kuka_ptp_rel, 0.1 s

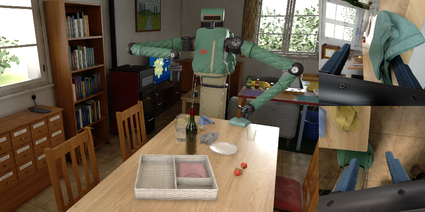R joints 84 54 -91 135 83 -88 61, 537 -168 353, 0 0 -100, 35 -94 0, 49. L joints 34 73 -120 120 -85 -83 46, 354 395 49, 98 -17 -7, -7 1 -100, 76. Torso joints 840. Base. Camera 2612 704 811, -86 -42 -30, -44 90 0

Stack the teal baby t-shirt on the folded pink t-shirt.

L: PTP_REL {A1 0.12, A2 -0.09, A3 0.20, A4 -0.09, A5 0.22, A6 0.24, A7 0.04}
L: GRIP(71.0)
